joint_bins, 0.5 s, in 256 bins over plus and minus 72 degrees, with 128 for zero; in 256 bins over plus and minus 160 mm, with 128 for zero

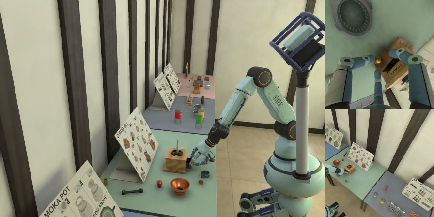R joints -36 22 120 -86 18 103, 434 267 42, 49 9 -87, 85 18 50, 46, tips 0 -21 142, 33 13 146, -33 13 146. Torso joints 176. Base. Camera 151 1515 855, 34 -87 -36, -93 -37 3

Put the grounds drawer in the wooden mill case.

128 128 128 128 128 128 99 128 122 129 153 132 135 104 132 135 128 128 128 128
